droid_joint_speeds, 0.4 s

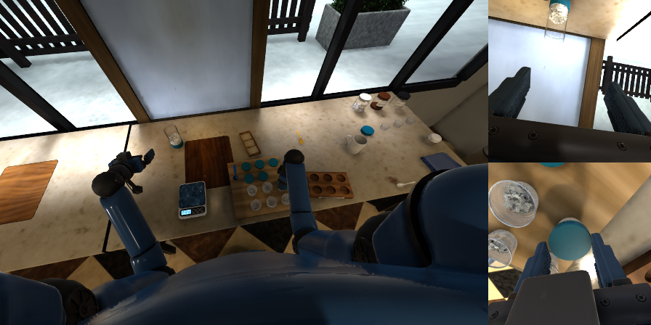R joints 10 4 95 0 -99 -55, 456 -283 77, 0 0 -100, 71 -71 0, 54. L joints 20 1 123 18 -69 -18, 576 330 312, 85 0 -53, 0 100 0, 94. Torso joints 741. Base. Head -10 57. Camera 99 -12 894, 53 -10 -84, -18 -98 0

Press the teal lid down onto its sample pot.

[0.00, 0.00, -0.01, 0.00, 0.01, 0.00, 0.57, 0.00, 0.00, 0.00, 0.00, 0.00, 0.00, 0.00, 0.000, 0.000, 0.000, 0.000, 0.00, 0.00]
